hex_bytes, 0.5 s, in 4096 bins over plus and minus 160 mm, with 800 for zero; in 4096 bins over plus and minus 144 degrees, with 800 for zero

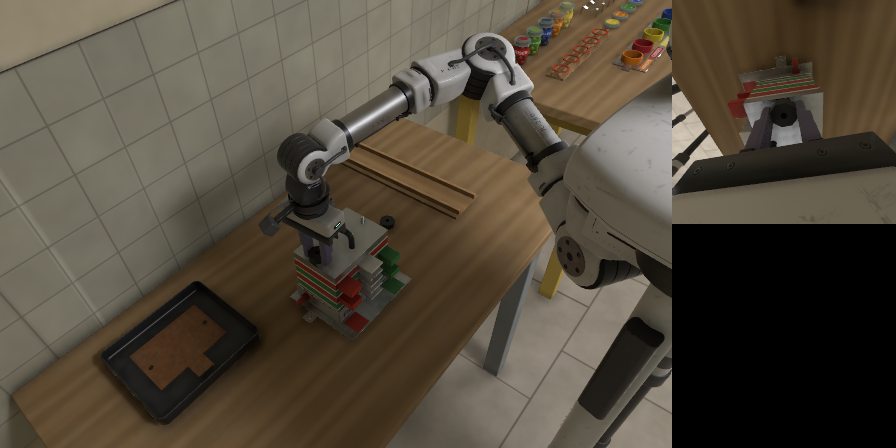R -85 698 629, 0 100 0, -79 0 61, 32. Base. Camera 856, -5 70 71, 100 7 0

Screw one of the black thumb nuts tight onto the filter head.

80080080080080080293F800800800
